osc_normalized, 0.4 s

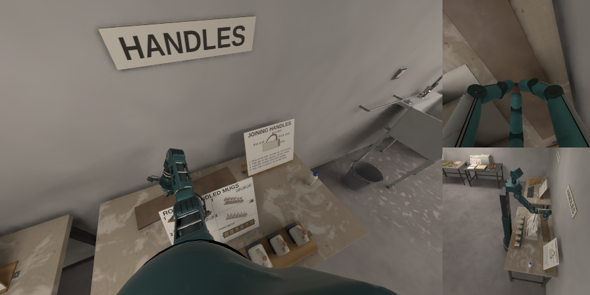R 554 54 127, 10 0 -99, 59 -80 6, 10, tips 0 -13 152, 11 6 153, -13 7 152. Base. Head -22 48. Camera 103 -30 892, 62 -25 -74, -37 -93 0

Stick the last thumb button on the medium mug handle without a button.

[-0.003, -0.267, 0.365, 0.117, 0.034, -0.691, 1.00, 0.000, 0.000, 0.000, 0.000, 0.000, 0.000, 0.000, 0.000, 0.000, 0.000, 0.000, 0.000, 0.000, 0.000]
